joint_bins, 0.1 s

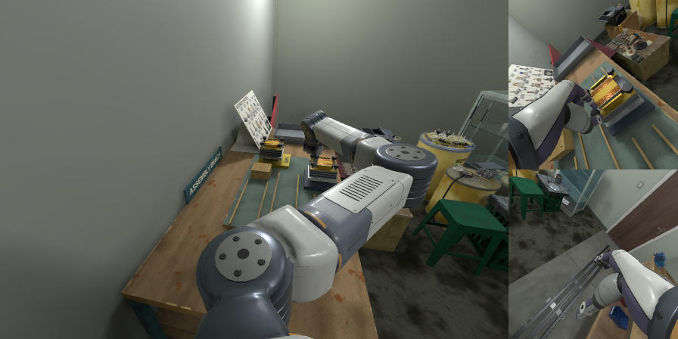R joints 97 15 -73 83 -120 94 -117, 625 1 273, 0 0 -100, 100 0 0, 96, tips 15 -12 123, 21 106 124, 4 106 125, -13 107 122, -28 104 102. L joints 94 25 92 76 -68 -57 -45, 394 797 132, 2 3 -100, -43 -90 -4, 5, tips 19 -34 124, 17 -62 125, 7 -45 63, -10 -41 56, -22 -42 51. Torso joints 667. Base. Head 83 31. Camera 62 89 551, 10 85 -52, 99 -12 0

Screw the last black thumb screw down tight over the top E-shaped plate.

128 128 128 128 128 128 128 255 128 128 128 128 128 128 128 128 128 128 128 128 128 128 128 127 127 127 128 125 130 137 32 126 131 128 127 126 128 128 129 132 128 128 130 128 129 129 128 128 128 128 128 128
